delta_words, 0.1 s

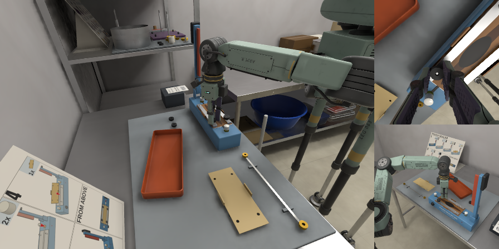R 75 374 607, 0 100 0, 53 0 85, 22. Base. Camera 1281, -3 55 84, 100 6 0

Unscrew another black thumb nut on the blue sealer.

R down 1 away 1 ccw 28 close 22 B500500500
